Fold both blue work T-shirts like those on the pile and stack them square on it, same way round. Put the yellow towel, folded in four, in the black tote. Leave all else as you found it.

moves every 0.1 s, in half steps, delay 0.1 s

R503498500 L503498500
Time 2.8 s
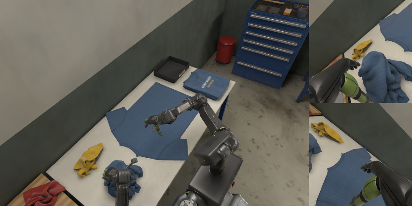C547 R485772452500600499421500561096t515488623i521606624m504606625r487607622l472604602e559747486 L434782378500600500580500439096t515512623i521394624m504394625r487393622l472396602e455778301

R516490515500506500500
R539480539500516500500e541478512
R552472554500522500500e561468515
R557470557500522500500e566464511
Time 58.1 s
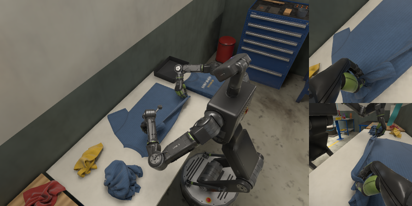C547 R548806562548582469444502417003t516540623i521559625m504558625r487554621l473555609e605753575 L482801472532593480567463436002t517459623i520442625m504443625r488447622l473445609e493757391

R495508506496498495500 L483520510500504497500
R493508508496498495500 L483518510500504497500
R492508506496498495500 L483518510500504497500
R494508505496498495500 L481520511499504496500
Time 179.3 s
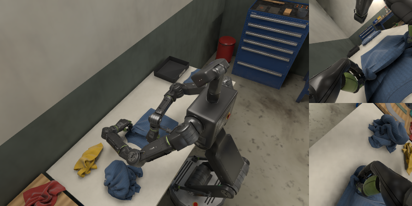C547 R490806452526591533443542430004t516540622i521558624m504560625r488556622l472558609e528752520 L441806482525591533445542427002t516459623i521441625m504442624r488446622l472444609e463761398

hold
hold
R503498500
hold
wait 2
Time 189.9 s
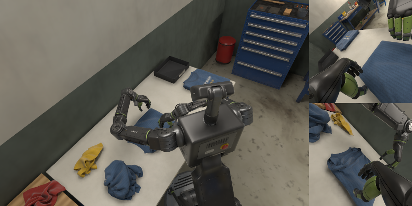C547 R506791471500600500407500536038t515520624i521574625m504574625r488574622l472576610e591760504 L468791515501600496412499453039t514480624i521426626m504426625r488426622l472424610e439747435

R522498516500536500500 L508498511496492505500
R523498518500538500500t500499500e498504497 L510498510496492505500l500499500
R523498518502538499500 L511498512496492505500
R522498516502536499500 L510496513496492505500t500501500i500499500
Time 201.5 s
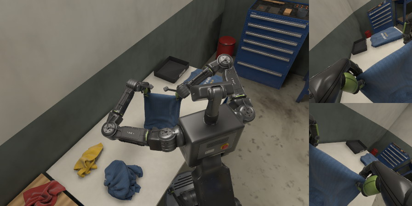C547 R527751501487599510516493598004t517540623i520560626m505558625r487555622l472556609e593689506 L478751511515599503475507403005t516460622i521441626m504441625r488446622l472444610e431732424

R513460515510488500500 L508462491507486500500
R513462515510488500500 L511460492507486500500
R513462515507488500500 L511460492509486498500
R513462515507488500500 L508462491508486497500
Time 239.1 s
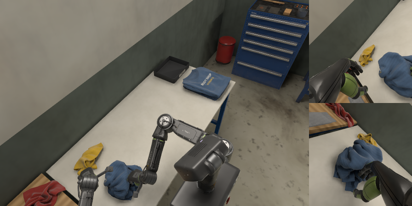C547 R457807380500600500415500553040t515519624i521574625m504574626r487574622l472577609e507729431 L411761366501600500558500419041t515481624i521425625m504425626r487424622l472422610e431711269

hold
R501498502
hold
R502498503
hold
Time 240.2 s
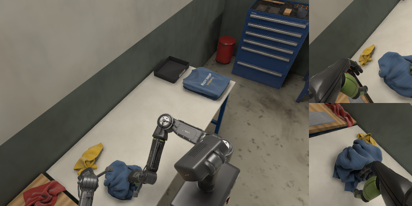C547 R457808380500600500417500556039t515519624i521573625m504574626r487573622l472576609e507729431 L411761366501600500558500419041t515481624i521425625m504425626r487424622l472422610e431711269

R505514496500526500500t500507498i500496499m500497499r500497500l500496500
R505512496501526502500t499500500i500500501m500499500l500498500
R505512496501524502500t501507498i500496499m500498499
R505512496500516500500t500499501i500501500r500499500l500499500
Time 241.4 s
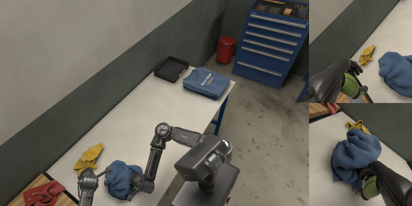C547 R458816379500600500437500577027t515526624i521568626m504569625r487568622l473570609e504739424 L411761366501600500558500419041t515481624i521425625m504425626r487424622l472422610e431710269

hold
Ri500501500
R501500502
R501502502
Rm501499500
hold
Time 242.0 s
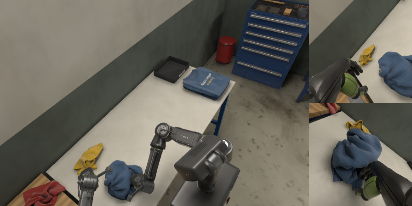C547 R458816379500600500437500577028t514525624i521568625m504569625r487569622l473571609e504739423 L411761366501600500558500419041t515481624i521425625m504425626r487424622l472422610e431710269

R503500500
hold
R503502500
Ri500501500m499500500
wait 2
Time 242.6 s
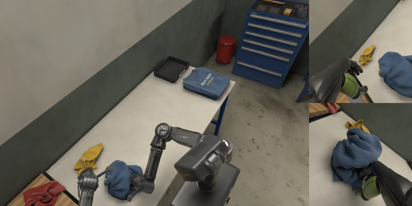C547 R458817379500600500437499577027t514525624i521568625m504568625r487569622l473571609e504739423 L411761366501600500558500419041t515481624i521425625m504425626r487424622l472422610e431710269

R503502500
Rm500501500
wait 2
Rt501503500i500499500m500499500r500494500l500494500
Rt501509498i500496499m500498499
Rt502514496i500493498m500496499
Rt501514496i500493498m500496499
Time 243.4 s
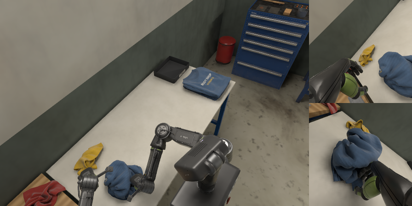C547 R458817379500600500437499577024t515528624i521567625m504567625r487565622l472567609e504739423 L411761366501600500558500419041t515481624i521425625m504425626r487424622l472422610e431710269

Rr500499500l500499500
R503500500m500498500r500499500l500499500
Rt500502500i500498500m500498500r500498500l500498500
R501500502t500502500i500498500m500498500l500498500
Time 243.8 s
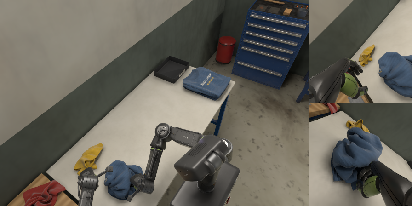C547 R458817379500600500437500577005t516541620i521560623m504563624r487562622l473564609e504739423 L411761366501600500558500419041t515481624i521425625m504425626r487424622l472422610e431710269

Rt500502500i500497500m500498500r500498500l500498500
R502500499t500502500m500498500r500498500l500498500
Rt500500501r500498500l500498500
R503500500t500497502i500500501r500498500l500498500
R503500500t499495502i500501501m500500501r500498500l500498500
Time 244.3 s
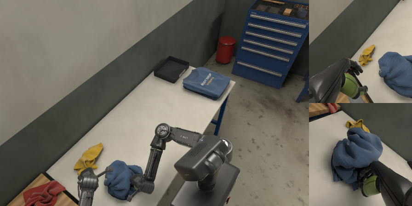C547 R458817379500600500437500577001t516543621i521558623m504561624r487559622l472561609e504740423 L411761366501600500558500419041t515481624i521425625m504425626r487424622l472422610e431710269

Rt499495502i500502501r500498500l500498500
R503502500t499495501m500499501r500498500l500498500
R503502500t500496501i500502501
hold
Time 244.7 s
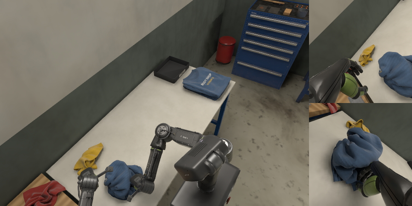C547 R458817379500600500437499577007t515537623i521558624m504560625r487557622l472558609e504740423 L411761366501600500558500419041t515481624i521425625m504425626r487424622l472422610e431710269

R503500500t500497501m500501500r500502500l500502500
Rt500500501m500500501r500499500l500500499
Rt500506499i500499500m500498500r500499500
Rt501513496i500496499m500496499l500499500
Rt501514495i500495498m500495498r500499500l500498501
Ri500495499r500499500
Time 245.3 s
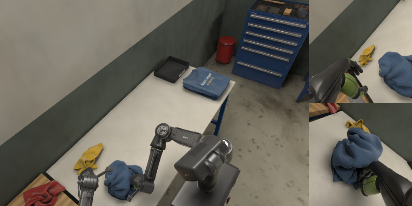C547 R458817379500600500437499577000t516543622i521556624m504558624r487556622l472558609e504740423 L411761366501600500558500419041t515481624i521425625m504425626r487424622l472422610e431710269

R503500500t501505498
R501500502t501503499r500499500
Rr500499500l500499500
Rt501504499
Ri499496498m500499500r500499500
hold
Rt502505498r500499500l500499500
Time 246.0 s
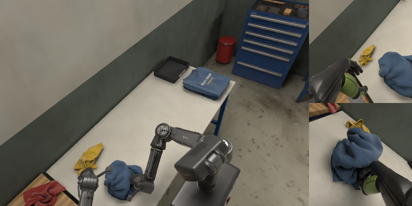C547 R457818379500600500436500577000t515546621i520555624m504555623r487554622l472556610e504740423 L411761366501600500558500419041t515481624i521425625m504425626r487424622l472422610e431710269

Rt502505498
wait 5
R504492502t502504499i500496499
R507486502t501503499
R507480502t501502499i500496499
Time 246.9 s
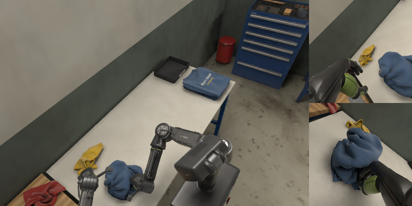C547 R458817380500600500436500577000t515547621i520556624m504555623r487553622l472555610e504739424 L411761366501600500558500419041t515481624i521425625m504425626r487424622l472422610e431710269

R507480502500502500500r500499500
R507478502i500496499m500499501
R506480501t500495503i500499501m500499502r500495500l500495500
R503486500i500498501m500498502r500495500l500494500
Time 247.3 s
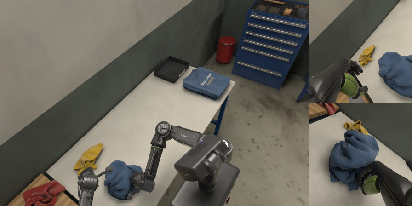C547 R459813380500600500437500578000t515546621i521556624m504555624r487552622l472555610e505738425 L411761366501600500558500419041t515481624i521425625m504425626r487424622l472422610e431710269

R503494500i500497501m500496501r500495500
Rt501501501i500495500r500501500l501500499
Rt501501500i500498499m500499499l500504500
R503496500501498502500t501500500i500500499m500502499r500504500l500505500
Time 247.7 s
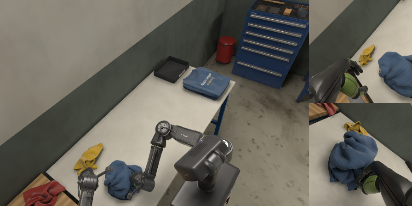C547 R459812380500600500437500578000t515541624i521553626m504551626r487549622l472550609e505737425 L411761366501600500558500419041t515481624i521425625m504425626r487424622l472422610e431710269

R500494500504496505500m500502500r500504500l500504500
R500494500506494505500t500489500i500510500m500511500r500514501l500512500
R500494500506494505500t500493501i500506501m500506501r500507500l500505500
R500494500505494504500t500486500i500513500m500514500r501512500l500510500
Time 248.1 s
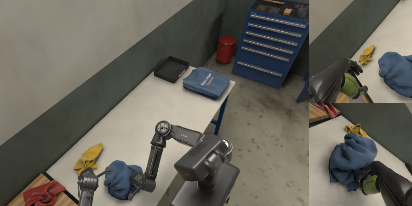C547 R458811380497600503435496576005t515537624i521558625m504557625r487558622l472559609e504736425 L411761366501600500558500419041t515481624i521425625m504425626r487424622l472422610e431710269

R500494500504494505500t500495500i500504500m500504500r500503499l501503500
R500494500505494506500t500488500i500512500m500512500r500509499l499514500
R500492500506496505500t500497500i500503500m500503500r500504500l500504500
R500494500506496505500t500488500i500512500m500512500r500514500l500514500
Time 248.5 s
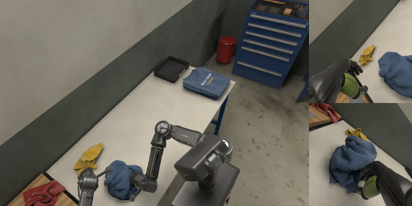C547 R458810380493600507432490572027t515526624i521568626m504568625r487566621l472569610e504735425 L411761366501600500558500419041t515481624i521425625m504425626r487424622l472422610e431710269

R500494500506494505500t500490500m500509500l501510500
Rt500491500
R501496502501498502500
Rr500501500
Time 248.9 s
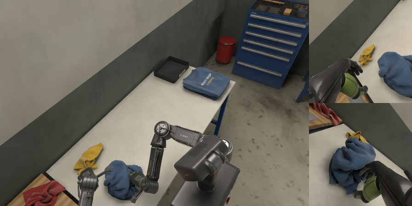C547 R457809380490599510430486570046t515516624i521577626m504578625r487578622l472580610e503735424 L411761366501600500558500419041t515481624i521425625m504425626r487424622l472422610e431710269

hold
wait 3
R501504502
R498510501
R497510502
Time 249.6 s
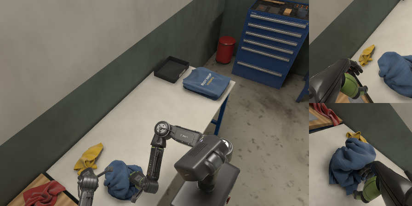C547 R457810381490599510430486570047t515515624i521578626m504578625r487578622l473580610e503735424 L411761366501600500558500419041t515481624i521425625m504425626r487424622l472422610e431710269

R497510502e504514502
R497510502e507524502
R497512502e508524504
R498512501i500501500
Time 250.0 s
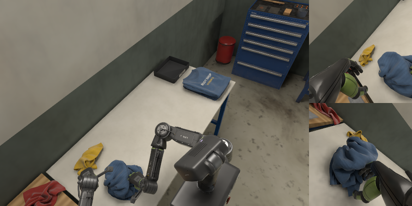C547 R455813381490599510430486570047t515515624i521578626m504578625r487578622l473580610e504738424 L411761366501600500558500419041t515481624i521425625m504425626r487424622l472422610e431710269

R498510501
R498506501
hold
hold
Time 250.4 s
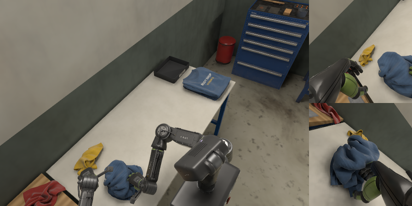C547 R455815381490599510430486570048t515515624i521578625m504578625r487578622l473580610e504741424 L411761366501600500558500419041t515481624i521425625m504425626r487424622l472422610e431710269

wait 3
R503500500
R501502502
hold
R503502500
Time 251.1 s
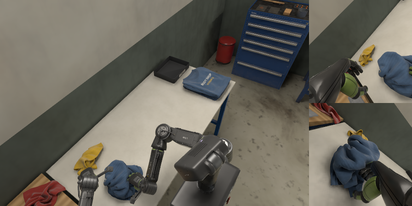C547 R455815381490599510430486570048t515515624i521578625m504578625r487578622l473580610e505741423 L411761366501600500558500419041t515481624i521425625m504425626r487424622l472422610e431710269

R503502500
R503502500
R503502500
R503502500
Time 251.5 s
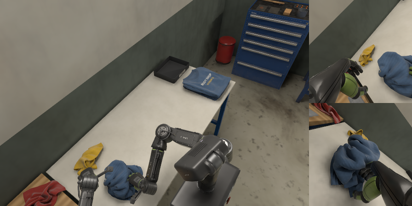C547 R455816381490599510430486570048t515515624i521578625m504578625r487578622l473580610e505741423 L411761366501600500558500419041t515481624i521425625m504425626r487424622l472422610e431710269

R501502502
R501502502m501500500
R503504500
hold
hold
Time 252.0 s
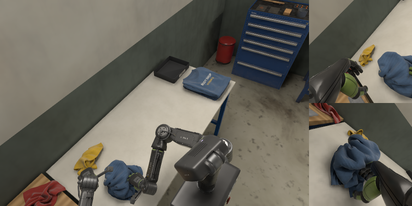C547 R455816381490599510430485570048t515515624i521578625m504578625r487578622l473580610e505742423 L411761366501600500558500419041t515481624i521425625m504425626r487424622l472422610e431710269

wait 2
Ri501500500
Rt500504500i500498500m500499500r500494500l500494500
Rt501511499i500495500m500497500
Rt501517497i499491499m500495499
Rt501517497i500490499m500494499r500497500l500497499
R503502500t501513497i500490498m500494499r500496500l500496499
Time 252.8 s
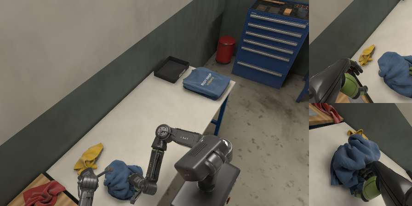C547 R454816381490599510430485570036t515524624i521575625m504575625r487573622l472575610e505742423 L411761366501600500558500419041t515481624i521425625m504425626r487424622l472422610e431710269

R503502500t500507499i500493499m500495500r500495500l500495500
Rt500500501i500496500r500495500l500495500
Rt499496501i500499500m500498500r500495500l500496500
R503502500t500495501m500498500r500496500l500496500
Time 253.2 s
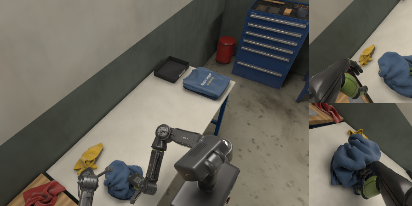C547 R454817381490599510430486570017t516536622i521566624m504569625r487568622l472570609e505742423 L411761366501600500558500419041t515481624i521425625m504425626r487424622l472422610e431710269

Rt500496501i500500501r500497500
Rt500496502i500500501
R503502500
Rr500499500l500499500
Rm500499500r500498500l500498500
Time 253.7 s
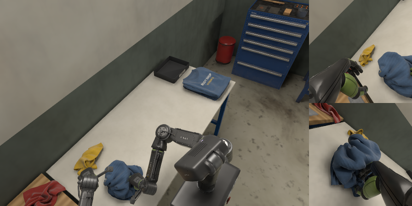C547 R454817381490599510430485570023t515529624i521566625m504568625r487563622l472565609e505742423 L411761366501600500558500419041t515481624i521425625m504425626r487424622l472422610e431710269

Rt500499500r500499500l500499500
Rt500497500i500502500m500500501r500503500l500503500
Rt500495500i500503500m500502500r500507500l500507500
Rt500494500i500504500r500508500l500508500
Rt500495501i500504501m500502500
Rt500495501
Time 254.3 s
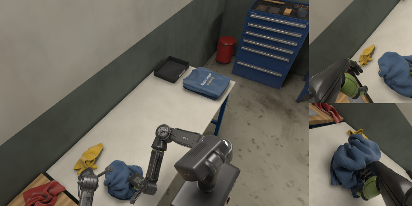C547 R454817381490599510430485570027t515526624i521568625m504569625r487568622l472570609e505742423 L411761366501600500558500419041t515481624i521425625m504425626r487424622l472422610e431710269

Rt500502500i500501500r500495500l500495500
Rt500510498i500497499m500497499
Rt501516496i500493499m500496499
Rt501515496i500493499m500496499
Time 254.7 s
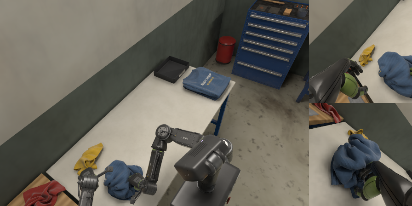C547 R454817381490599510430486570027t515527624i521568625m504570625r487567622l472569609e505742423 L411761366501600500558500419041t515481624i521425625m504425626r487424622l472422610e431710269

Rt501510497i500494499m500496499r500499500l500499500
Rt501506499i500494499m500496500r500498500l500498500
R504502499r500497500l500497500
Rt500503499i500495499m500497499
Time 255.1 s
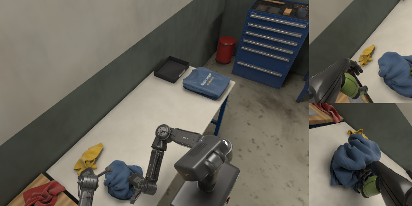C547 R454817382490599510430485570008t516541620i521563624m504566624r487564622l472567609e505742423 L411761366501600500558500419041t515481624i521425625m504425626r487424622l472422610e431710269

Rt500504499i500495499m500496499r500497500l500497500
Rt500505499
R502502499r500498500
Ri499496499m500496499r500498500l500498500
Rt501505498i499495499m500495499r500498500
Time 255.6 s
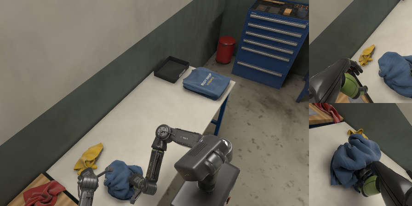C547 R454817381490599510430485570004t516543621i521560624m504564624r487560622l472563609e505742423 L411761366501600500558500419041t515481624i521425625m504425626r487424622l472422610e431710269

R504502499
Rt501506498r500499500l501499500
Ri500495499r500499500l501499500
hold
Rm500495499r500499500l500499500
R503504500t501507498l500499500
Ri500494499r500499500
R504502499i500494498l500499500
Rt501508497m500494498r500499500l500499500
Ri500493498r500498500l500498500
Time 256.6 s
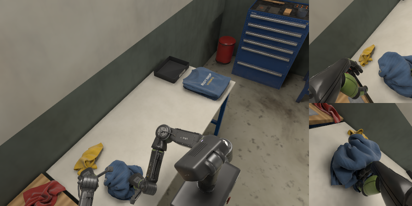C547 R454817381490599510430485570003t516543622i521559625m504562625r487557622l473559609e505742423 L411761366501600500558500419041t515481624i521425625m504425626r487424622l472422610e431710269

hold
Rr500499500
hold
Rt501509497
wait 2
R512482506497498500500m501495499
R521462512497496500500t501508497r500499500
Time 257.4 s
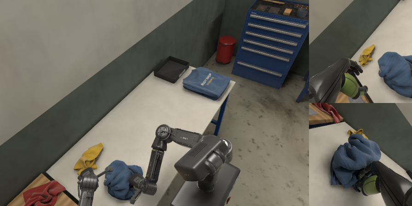C547 R454817381490599510430485570002t516543622i521559625m503561625r487556622l473557609e505742423 L411761366501600500558500419041t515481624i521425625m504425626r487424622l472422610e431710269

R523450518499496498500l500499500
R523448518500496500500m500496499e513460530
R525448517500496500500
R523448515500494500500
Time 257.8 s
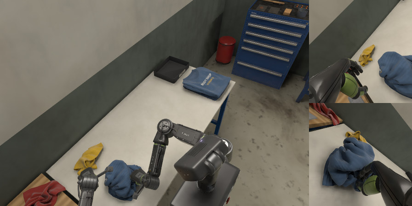C547 R458808385490599509428487568001t516543622i521558625m504559625r487555622l473557609e507736430 L411761366501600500558500419041t515481624i521425625m504425626r487424622l472422610e431710269

R518450521500494500500r500499500
R513452528501496502500t500508497
R513452530504496502500
R513452530504494502500e523460525
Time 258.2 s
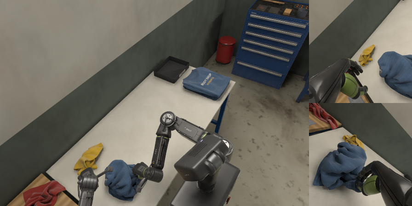C547 R462797389489599509425486565001t516543622i521558625m504559625r487554622l473556609e512729436 L411761366501600500558500419041t515481624i521425625m504425626r487424622l472422610e431710269

R510452530502494503500l500499500e527456527 Le500500503
R510452530502494503500
R513452530502494503500
R513452530502494503500
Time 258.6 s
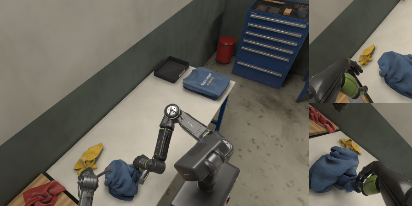C547 R464787396486599511423483561001t516543622i521558625m504559625r487554622l472556609e518720442 L411761366501600500558500419041t515481624i521425625m504425626r487424622l472422610e431710269

R511454529502494503500
R511454529502494503500
R511452529502494503500e542464523
R513452530502494503500e544464520
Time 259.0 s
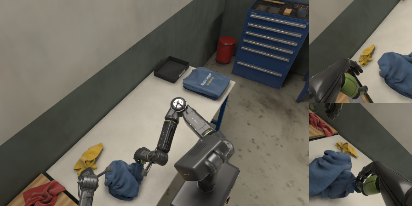C547 R466777402483598512421480557001t516543622i521558625m504558625r487554622l472555609e526714448 L411761366501600500558500419041t515481624i521425625m504425626r487424622l472422610e431710269

R513452530502496503500e547468520
R513454530502496503500e549474519
R511452529502494503500e551474519
R510454527502494503500
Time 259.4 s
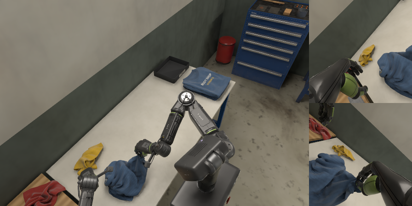C547 R467768409481597513419477554001t516543622i521558625m504559625r487554622l472555609e536707452 L411761366501600500558499419041t515481624i521425625m504425626r487424622l472422610e431711269

R507470517
hold
hold
hold
